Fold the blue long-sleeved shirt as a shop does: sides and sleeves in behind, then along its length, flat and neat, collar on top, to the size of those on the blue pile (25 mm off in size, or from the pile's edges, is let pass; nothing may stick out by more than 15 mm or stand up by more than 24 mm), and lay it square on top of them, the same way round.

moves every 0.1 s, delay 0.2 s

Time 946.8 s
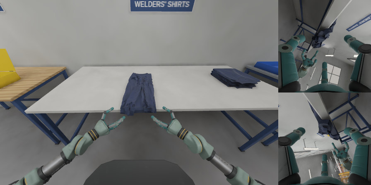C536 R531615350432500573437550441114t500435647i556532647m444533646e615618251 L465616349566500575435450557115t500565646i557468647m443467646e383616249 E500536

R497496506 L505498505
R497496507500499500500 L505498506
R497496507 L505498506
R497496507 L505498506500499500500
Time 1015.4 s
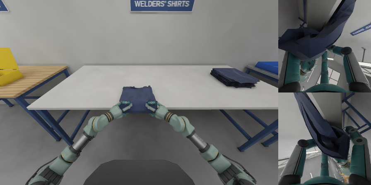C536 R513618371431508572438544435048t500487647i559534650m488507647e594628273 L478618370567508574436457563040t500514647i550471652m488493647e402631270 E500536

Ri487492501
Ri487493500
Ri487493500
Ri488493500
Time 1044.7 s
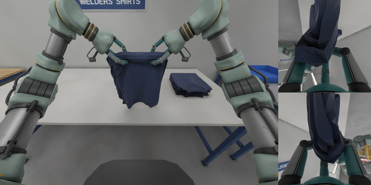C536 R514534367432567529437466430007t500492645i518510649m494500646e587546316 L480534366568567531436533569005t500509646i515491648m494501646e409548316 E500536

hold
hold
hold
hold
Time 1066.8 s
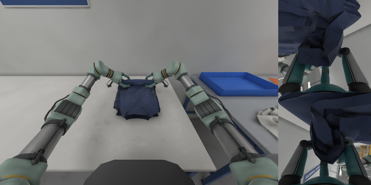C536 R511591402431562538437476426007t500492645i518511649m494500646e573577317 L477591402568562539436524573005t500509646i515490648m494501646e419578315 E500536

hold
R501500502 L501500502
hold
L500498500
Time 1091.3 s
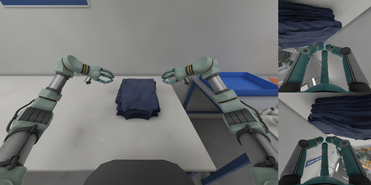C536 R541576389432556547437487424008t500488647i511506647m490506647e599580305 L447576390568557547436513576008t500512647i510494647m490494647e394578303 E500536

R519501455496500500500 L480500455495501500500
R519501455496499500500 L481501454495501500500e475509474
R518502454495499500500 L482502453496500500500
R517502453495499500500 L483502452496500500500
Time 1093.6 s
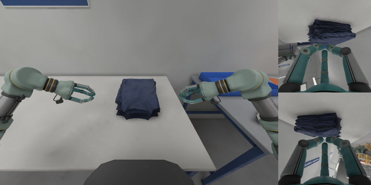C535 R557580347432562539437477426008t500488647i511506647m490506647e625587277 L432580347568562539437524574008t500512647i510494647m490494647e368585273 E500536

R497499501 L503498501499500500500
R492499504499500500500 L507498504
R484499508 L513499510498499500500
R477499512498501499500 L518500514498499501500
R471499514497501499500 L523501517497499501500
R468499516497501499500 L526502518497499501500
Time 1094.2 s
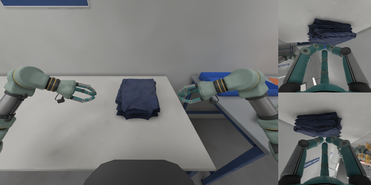C535 R555580349432562538437476426008t500488647i511506647m490506647e624587279 L434580348568563538437524573008t500512647i510494647m490494647e369585275 E500536

R467500515496501499500 L526502518497499501500
R468501515496501499500 L526503517497499502500
R468501514496501498500 L526504516497499502500
R469501513497501498500 L526505515496499502500
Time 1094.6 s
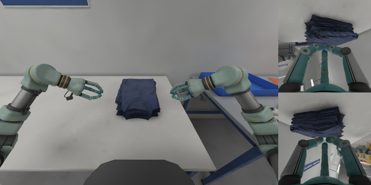C536 R545581354433564537436474427008t500488647i511506647m490506647e617586288 L441581354567565536436526572008t500512647i510494647m490494647e375584283 E500536

R470502512497501498500 L525506514496499501500
R471503511497501499500e474500522 L524507513497499501500
R472504510497501499500e474502520 L523508512497499501500
R472505509497501499500 L524510511498499501500
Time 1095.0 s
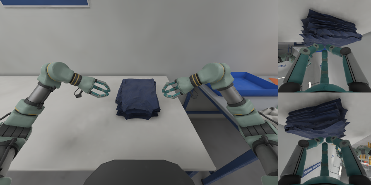C536 R534582358434567534435473429008t500488647i511506647m490506647e609585296 L450583360565568534434528570008t500512647i510494647m490494647e381583291 E500536

R473510509 L524514509
R474516508 L522519508
R480521505 L517522505
R488523502 L510521503
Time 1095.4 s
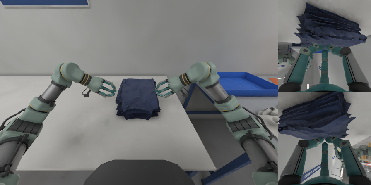C536 R525584362436569532434471431008t500488647i511506647m490506647e602585302 L457586364564569533433530568008t500512647i510494647m490494647e387584296 E500536

R495520500 L505518500e507515499
R499515499 L501513499
R500509499 L500507499
hold
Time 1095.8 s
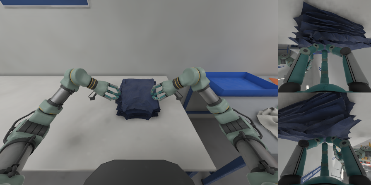C536 R520591363436570532434471431008t500488647i511506647m490506647e598590302 L462594366564569533433530568008t500512647i510494647m490494647e390589296 E500536

hold
hold
hold
L501499498
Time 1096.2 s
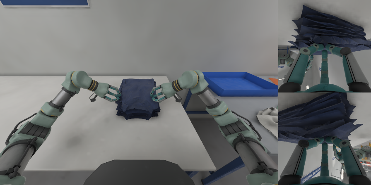C536 R520594364436569532434471431008t500488647i511506647m490506647e598592302 L461596366564569533433530568008t500512647i510494647m490494647e390591296 E500536

R500500498 L501501498
R500502498 L500502498
R500503499 L500503499
R500503499 L500503499
R500503499 L500503499
R500503499 L500503499
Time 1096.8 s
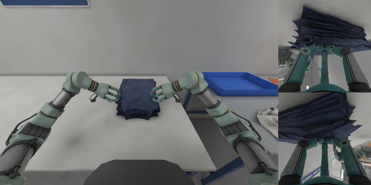C536 R520595363436569532434471431008t500488647i511506646m490506647e598592301 L462597366564569533433530568008t500512647i510494647m490494647e390591296 E500536

R500503499 L500503499
R500503499 L500503499
R500504499 L501503498
R500504498 L501503498
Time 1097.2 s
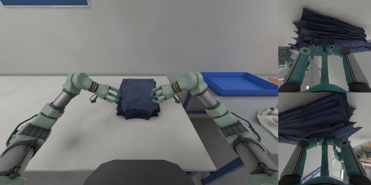C536 R520596363436569532434471431008t500488647i510506646m490506647e598593301 L462598366564569533433530568008t500512647i510494647m490494647e390592295 E500536

R500504498 L501503498
R500503498 L500503499
R500503499i501500501 L500503499
R500503499i502500501 L500503499
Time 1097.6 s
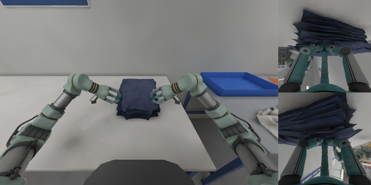C536 R520598363436569532434471431007t500488647i509506646m490506647e598594301 L462600366564569533433530568007t500512647i510494647m490494647e390593295 E500536

hold
Ri503500501 Li501500500
R500498499 L500498499
Ri504500502 Li502499500
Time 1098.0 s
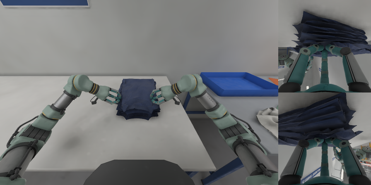C536 R520599363436569533434471431007t500488646i508506646m490506647e598595300 L462601366564569533433530568007t500512647i509494647m490494647e390594295 E500536

Li503499500
Ri505500502
hold
Li502500501
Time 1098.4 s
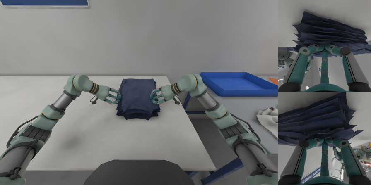C536 R520598363436569532434471431007t500488646i509506646m490506647e598594300 L462601366564569533433530568008t500512647i510494646m490494647e390594295 E500536

R500500499 L501499499
Ri505500502 L501500499
L501501499
L502502499
L502502499i502500501
Ri506500502 L502502499
R500499499t500499501 L500499499i503500502
hold
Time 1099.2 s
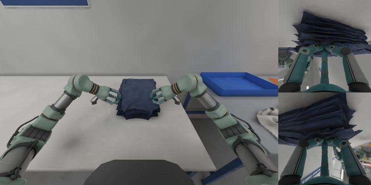C536 R520598363436569533434471431007t500488646i510506647m490506647e598594300 L462601366564569533433530568007t500512647i510494646m490494647e390594295 E500536

hold
Rt500499500
Ri505501501 Lt500501500
Li504500501
hold
Ri505501502
hold
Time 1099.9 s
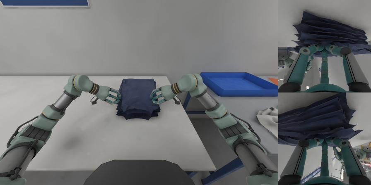C536 R520598363436569533434471431008t500488647i511506646m490506647e598594301 L462601366564569533433530568008t500512646i510494646m490494647e390594295 E500536

R500499498 L501499498i504500502
R500500497 L501499497
R500500496 L501499496t500500501
R500500495 L501500495
R500499495 L501500494
R500499494 L501500493
R500499495t500501500 L501499493i504498502
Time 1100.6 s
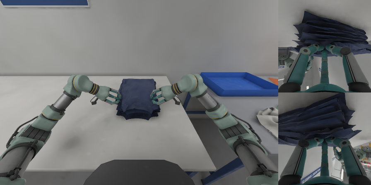C536 R520598363436569533434471431008t500487647i511506646m490506647e599594300 L462601365564569533433530568008t500513647i510495647m490494647e390594294 E500536

R500500495i504502502 L501500493i505498502
R500500495 L501500494t500499499
R500500495 L501500494
R500499496 Li505497502
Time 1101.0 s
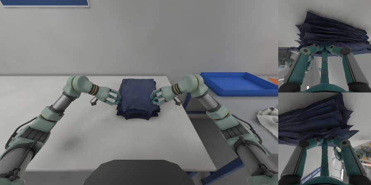C536 R520598361436569533434471431008t500488647i511506646m490506647e599595300 L462601363564569533433529568007t500512647i510495647m490494647e389594293 E500536

hold
Ri503502502
hold
Rt500499500
Lt500501500
hold
Li506497501
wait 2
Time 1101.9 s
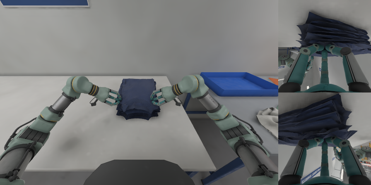C536 R520598360436569532434471431008t500488647i511506647m490506647e600595299 L462601362564569533433530568007t500512646i510495647m490494647e389595293 E500536

hold
R499500498i503502502
R499501498 L500500498i505498503
R499502498 L500501499
R500502499i503502501
R500502499 L500502499
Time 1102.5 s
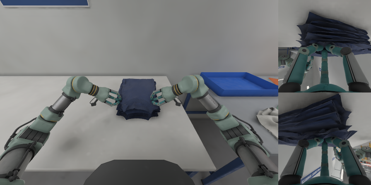C536 R520598360436569532434471431008t500488647i510506647m490506647e600595299 L462601362564569533433530568008t500512646i511494646m490494647e389595293 E500536

R500502499 Lt500500501
hold
hold
Li506499503
hold
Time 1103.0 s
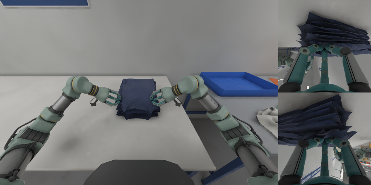C536 R520599361436569533434471431007t500488646i510506646m490506647e600595299 L462601362564569533433529568007t500512647i510493647m490494647e389595293 E500536

Lt500501500i507499503
Ri505502502
hold
Li507500503
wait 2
R499501498 L501501498i508500502
R499501497 L501502497
R500501496i505502502 L500502495t500501500
R500501495 L500502495
R500501494i506502503 L500501494
R499501494t500500501 L500501494i509499503
R499501494 L500501493
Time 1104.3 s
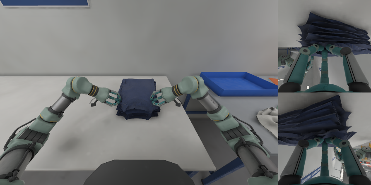C536 R520599360436569533434471431008t500488646i510506646m490506647e600596299 L462601361564569533433529568007t500512647i509495646m490494647e388595292 E500536

R499501495 L500501494
L500501495i510498504
Rt500500499 Lt500499500
R500501497 Li510497504
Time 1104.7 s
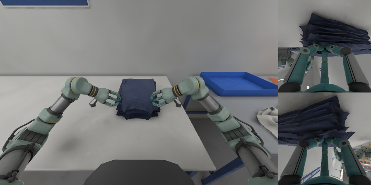C536 R520599359436569533434471431008t500488647i510506647m490506647e600596298 L462601360564569533433529568007t500513647i509495646m490494647e388595292 E500536

hold
hold
R499500498i506503502 Li511496504
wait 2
Li512496504
Rt500500501
hold
Li512496504
hold
Li513495504
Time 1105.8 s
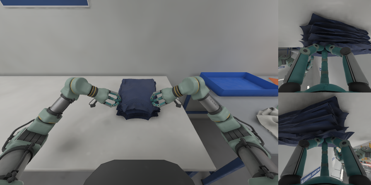C536 R520599358436569533434471431008t500488647i511506647m490506647e600596298 L462601360564569533433529568007t500512647i509495646m490494647e388595292 E500536

R499500500 L500498499t500501500
R499500501 L500495499i513495505
R499500502t500499500 L501490499
R500500503 L501485499
R500500503 L502482500
R500500504i505501502 L503480500i503499501
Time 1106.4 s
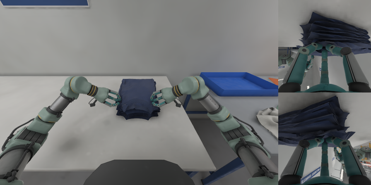C536 R520599359436569533434471431008t500489646i511507647m490506647e600596298 L462599360564569533433529568012t500512646i516492649m490494647e388595292 E500536

R499500504 L507482500t500499500i493503497
R499500505t500497501i504500502 L512485499i490504496
R499500505i503500501 L515487498i491503497
R500500505i503499501 L517489498i495502498
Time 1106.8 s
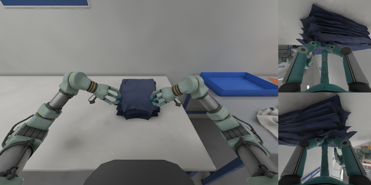C535 R520599360436569532434471431009t500489646i512508647m490506647e600595299 L464594360564569533433530568013t500512647i518492649m490494647e388591295 E500536

R500500505i502499501 L518493498
R500500505i502498501 L520497497
R500500505 L520501497i499500500
R500500505t500497501i501497500 L519502497
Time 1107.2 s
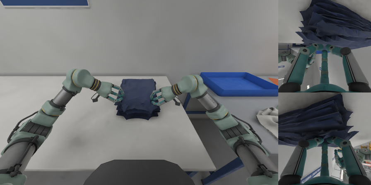C535 R520599362436569532434471431009t500488646i512508648m490506647e599595300 L469591360564569533433530568008t500512647i511494647m490494647e391589298 E500536

R500500504 L514504498
R500500504 L508507499
R500500504i501497500 L503509499
R500500505 L501510499
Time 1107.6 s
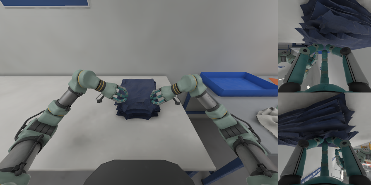C535 R520599363436569532434471431009t500488646i511507647m490506647e599595300 L475592359564569533433529568008t500512647i511494647m490494647e395590300 E500536

R500500505i501496499 L501510499
R500499505 L501509499
L501506499
Ri501498500
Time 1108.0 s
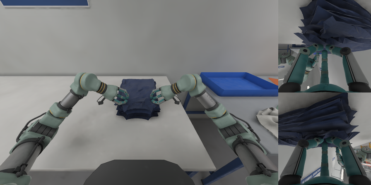C535 R520599365436569532434471431008t500488646i511506647m490506647e598594301 L475596359564569533433530568008t500512647i511494647m490494647e395593299 E500536

hold
R500500500t500498501i501499501
L500499499
hold
Rt500499501i501500501
hold
L500500500
L500501500
Ri502500500 L500502500
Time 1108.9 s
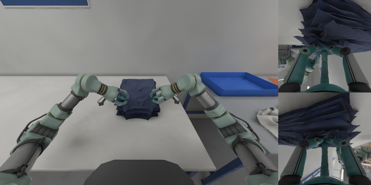C535 R520599365436569532434471431008t500488647i510505647m490506647e598594301 L476597359564569533433530568008t500512647i510494647m490494647e395594299 E500536

L499503499
L499503499
Ri502501501 L499503499
L500503500
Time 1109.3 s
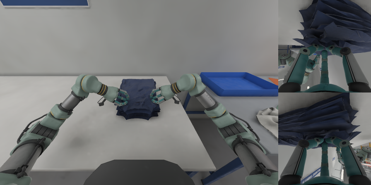C536 R520599365436569532434471431008t500488647i510505646m490506647e598594301 L475598359564569533433530568008t500512646i510494647m490494647e395594298 E500536

L500503500
L500503500
L500503500
L500504500t500501501
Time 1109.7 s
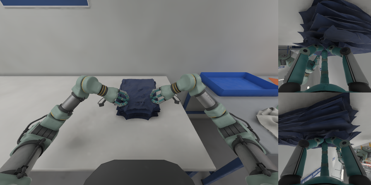C535 R520599365436569532434471431008t500488647i510506646m490506647e598594301 L475599360564569533433530568007t500511646i510494647m490494647e395595298 E500536

L499504500
R500499499 L500499499t500502501
Li502501500
Lt500503501
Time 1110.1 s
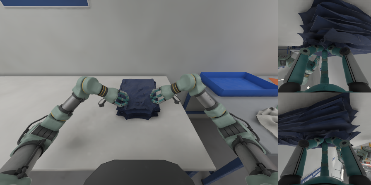C535 R520599365436569532434471431008t500488647i510506646m490506647e598594301 L475600360564569533433529568006t500510646i509493646m490494647e395596298 E500536

Ri501501502 Li503501500
hold
Lt500503501i503501501
Ri502501501
L499499501
R499499501 L498499502t500502500
L498500503
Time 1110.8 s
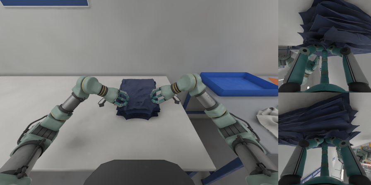C535 R520599365436569532434471431008t500488647i510506647m490506647e598594301 L475600360564569533433530568008t500512647i510494646m490494647e395595298 E500536

R499499502 L498500504
Ri502501500 L498500504i502501501
L497500504
R500500501 L497500504
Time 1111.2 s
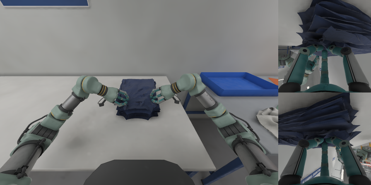C535 R520599366436569532434471431008t500488647i510506647m490506647e597594301 L475600361564569533433530568008t500512646i510494646m490494647e395595298 E500536

R500499502 L497500505
L497500505
R499499502 L498500505t500501502
Rt500498500i501499500
